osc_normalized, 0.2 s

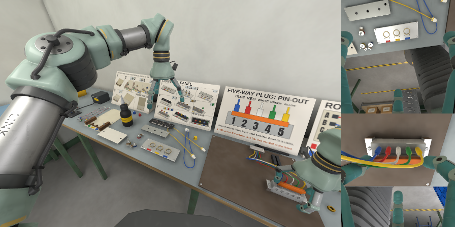R 349 -401 69, -2 0 -100, -77 -64 2, 83, tips 0 -51 147, 43 26 147, -40 23 147. L 577 81 295, 0 0 -100, 0 -100 0, 142, tips 0 82 147, 71 -41 147, -71 -41 147. Base. Camera 114 6 517, 84 8 -54, 9 -100 0

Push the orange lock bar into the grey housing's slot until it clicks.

[0.004, 0.000, -0.020, -0.005, 0.002, -0.001, 0.05, 0.000, 0.011, 0.000, 0.000, 0.000, 0.000, 0.013, -0.003, 0.000, 0.000, 0.000, 0.000, 0.000, 0.000, 0.000, -1.00, 0.000, 0.000, 0.000, 0.000, 0.000, 0.000, 0.000, 0.000, 0.000, 0.000, 0.000, 0.000]
